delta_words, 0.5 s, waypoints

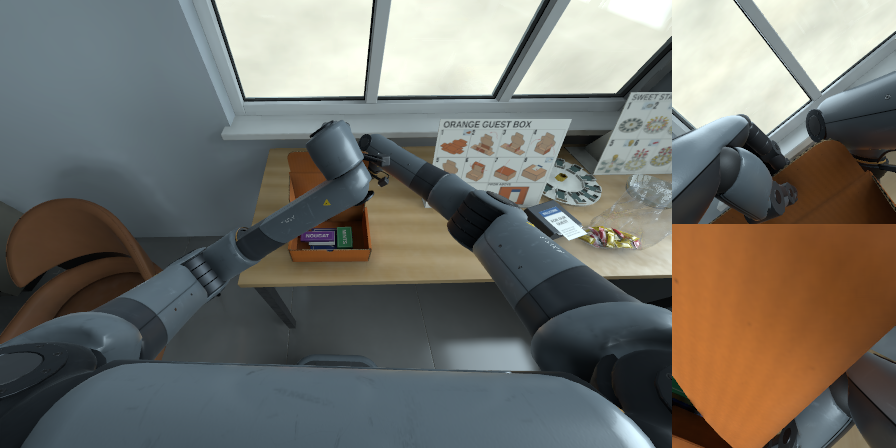R 34 597 499, -2 98 -20, -100 0 9, 59, tips 17 9 123, 27 85 125, 6 85 124, -16 85 121. L 10 365 470, -1 93 36, 1 36 -93, 0, tips 16 -37 122, 24 -51 124, 6 -52 123, -13 -52 121. Base. Head 1 55. Camera 1434, 0 82 58, 100 0 0

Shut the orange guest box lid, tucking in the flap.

R right 1t500501500i500500500m500501500r500500500 L down 9 near 6 tipaway 22t504474488i499516492m500506496r500507497 B500500500
